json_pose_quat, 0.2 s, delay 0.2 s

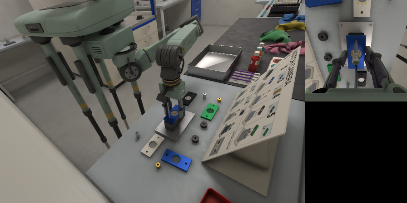R 515 -114 75, 0 0 -100, -99 15 0, 47. Base. Camera 722 -529 532, -46 62 -64, 86 48 -16
{"arm": {"position": [0.515, -0.114, 0.075], "rotation": [0.000, -0.653, 0.758, -0.001], "gripper": 0.047}, "base": [0.000, 0.000, 0.000]}

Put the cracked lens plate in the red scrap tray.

{"arm": {"position": [0.515, -0.114, 0.095], "rotation": [0.000, -0.654, 0.756, -0.002], "gripper": 0.038}}
